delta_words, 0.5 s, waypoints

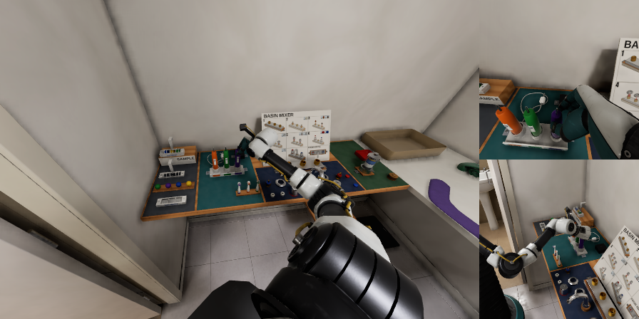R -1 498 660, -57 82 5, 8 0 100, 8, tips 15 30 124, 15 62 125, 7 45 63, -10 43 55, -22 42 51. Base. Head -44 39. Camera 636, 1 64 77, 100 -1 0

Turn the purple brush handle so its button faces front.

R left 1 down 1 near 1 tipaway 0 open 7t500495500i500505500m500500500r500500500l501499500 B500500500 E501500
